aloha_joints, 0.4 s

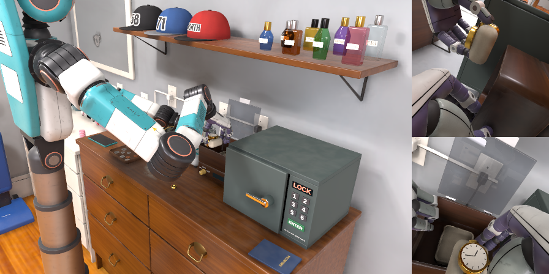R joints 28 51 -32 115 -145 76 -122, 519 -251 187, 4 17 -98, 97 -25 0, 56, tips 15 11 123, 21 81 123, 4 85 123, -12 77 120, -28 78 107. L joints 58 15 -89 70 -152 -4 -170, 586 -160 122, 52 -44 -73, -9 82 -56, 5, tips 14 -39 121, 20 -59 122, 4 -59 123, -13 -64 119, -28 -57 107. Torso joints 539. Camera -318 -1053 687, 65 66 -39, 72 -69 3
[1.016, 0.269, -1.549, 1.225, -2.659, -0.065, -2.962, 0.06, 0.014, -0.039, 0.121, 0.020, -0.059, 0.122, 0.004, -0.059, 0.123, -0.013, -0.064, 0.119, -0.028, -0.057, 0.107, 0.495, 0.894, -0.553, 2.003, -2.537, 1.327, -2.130, 0.61, 0.015, 0.011, 0.123, 0.021, 0.081, 0.123, 0.004, 0.085, 0.123, -0.012, 0.077, 0.120, -0.028, 0.078, 0.107, 0.539]

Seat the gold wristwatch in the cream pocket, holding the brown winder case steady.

[1.012, 0.269, -1.548, 1.218, -2.657, -0.077, -2.960, 0.00, 0.021, -0.063, 0.109, 0.020, -0.046, 0.118, 0.005, -0.047, 0.117, -0.012, -0.059, 0.118, -0.027, -0.057, 0.108, 0.671, 0.774, -0.619, 1.725, -2.455, 1.231, -2.386, 0.45, 0.015, 0.040, 0.115, 0.021, 0.063, 0.121, 0.004, 0.073, 0.121, -0.012, 0.077, 0.120, -0.028, 0.078, 0.107, 0.539]
